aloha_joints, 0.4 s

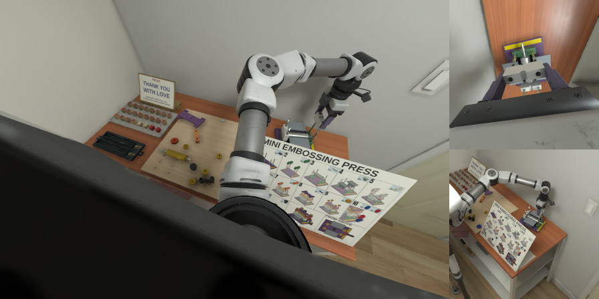R joints -18 105 104 72 71 82 23, 834 -180 169, 0 0 -100, -96 -27 0, 75. Torso joints 682. Base. Head 22 56. Camera 236 26 641, 52 21 -83, 37 -93 0
[-0.320, 1.840, 1.808, 1.265, 1.242, 1.438, 0.410, 0.68, 0.682, 0.000, 0.000, 0.000, 0.383, 0.978]

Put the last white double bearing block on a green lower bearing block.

[-0.301, 1.836, 1.811, 1.251, 1.247, 1.440, 0.416, 0.59, 0.682, 0.000, 0.000, 0.000, 0.383, 0.978]
